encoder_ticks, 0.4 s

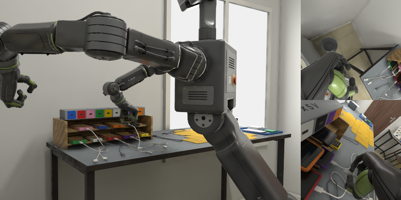R joints 99 20 -121 83 -79 103 1, 464 -208 103, 2 -6 -100, -54 -84 4, 1, tips 19 36 106, 20 58 108, 7 45 63, -10 43 56, -22 42 51. L joints 117 78 -115 76 -51 77 -121, 473 417 267, -5 -90 -42, -55 -33 77, 12, tips 17 -28 106, 17 -66 107, 6 -43 74, -10 -40 66, -22 -39 60. Torso joints 422. Base. Camera -238 1072 303, 42 -91 -5, -91 -42 1
3178,2281,670,2990,1148,3220,2057,1,19,36,106,20,58,108,7,45,63,-10,43,56,-22,42,51,3378,2934,737,2911,1464,2921,671,12,17,-28,106,17,-66,107,6,-43,74,-10,-40,66,-22,-39,60,422,0,0,2048

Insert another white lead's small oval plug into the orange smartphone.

3134,2260,658,2840,1117,3209,1931,0,22,52,97,21,43,98,7,44,63,-10,44,56,-21,42,51,3378,2936,737,2912,1464,2922,671,12,17,-29,106,17,-66,107,6,-44,74,-10,-40,66,-21,-39,59,422,0,0,2048
